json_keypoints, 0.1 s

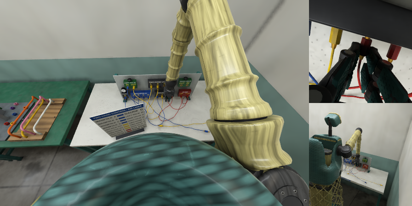R 668 -226 111, 9 -1 -100, -14 -99 0, 14. Base. Head -10 55. Camera 121 -13 866, 56 -10 -82, -17 -99 0
{"arm": {"points": [656.9, -224.6, 230.4, 670.0, -209.4, 110.9, 665.1, -243.0, 110.9]}, "base": [0.0, 0.0, 0.000], "head": [-0.169, 0.962]}

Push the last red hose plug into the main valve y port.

{"arm": {"points": [651.4, -223.8, 231.3, 670.6, -216.7, 112.7, 667.7, -236.6, 112.7]}}
